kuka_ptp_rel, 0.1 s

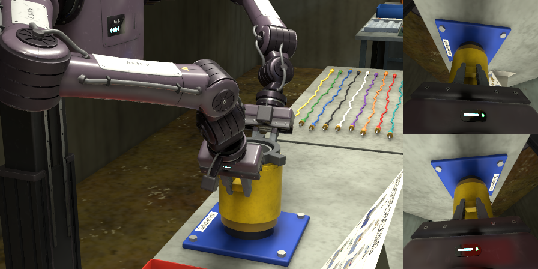R joints 65 55 -86 109 -52 5 47, 422 -78 139, -2 58 -82, -100 -3 0, 24. L joints 86 56 -112 113 -39 7 56, 418 91 138, 1 -57 -82, 100 3 0, 24. Torso joints 829. Camera 746 -1100 583, -35 89 -30, 93 36 0

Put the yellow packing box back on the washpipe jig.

R: PTP_REL {A1 -0.40, A2 -0.25, A3 -0.20, A4 -0.60, A5 0.37, A6 -0.08, A7 -0.53}
R: GRIP(0.0)
L: PTP_REL {A1 -0.46, A2 -0.20, A3 -0.12, A4 -0.28, A5 0.36, A6 -0.21, A7 -0.26}
L: GRIP(0.3)
